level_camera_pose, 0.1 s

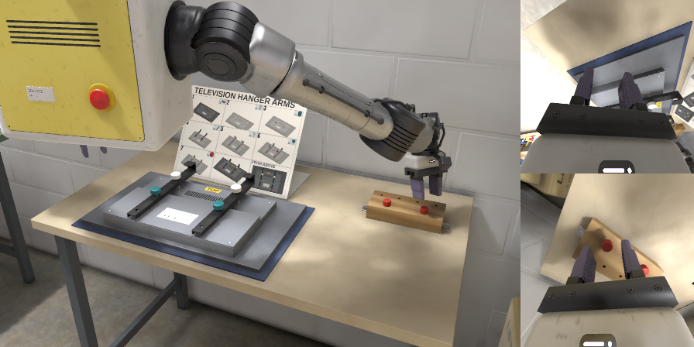R 432 624 1121, 10 96 -28, -94 0 -34, 43. L -493 572 1302, 1 100 0, 85 0 53, 42. Base. Camera 1531, -1 45 89, 100 1 0
R608656530510596472406500466043 L377643575501600500585500553042 B500500500

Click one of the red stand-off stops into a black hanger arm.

R609660531511595472407500463043
